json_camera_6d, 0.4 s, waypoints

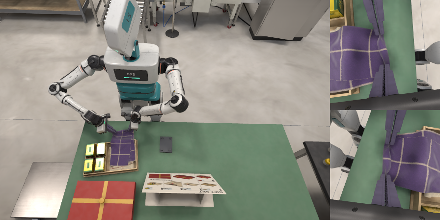R -381 161 1305, 32 47 82, 12 84 -53, 3. L -265 149 1314, -37 53 77, -12 -84 53, 3. Base. Camera 2017, 2 -53 -84
{"right": {"position": [-0.381, 0.161, 1.305], "rotation": [0.939, -0.269, -0.215, 0.119, 0.840, -0.530], "gripper": 0.003}, "left": {"position": [-0.265, 0.149, 1.314], "rotation": [-0.924, -0.104, -0.369, -0.116, -0.842, 0.527], "gripper": 0.003}, "base": [0.000, 0.000, 0.000]}

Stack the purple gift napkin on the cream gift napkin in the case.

{"right": {"position": [-0.381, 0.161, 1.305], "rotation": [0.940, -0.267, -0.214, 0.119, 0.840, -0.529], "gripper": 0.000}, "left": {"position": [-0.264, 0.150, 1.315], "rotation": [-0.925, -0.101, -0.366, -0.116, -0.843, 0.526], "gripper": 0.018}, "base": [0.000, 0.000, 0.000]}
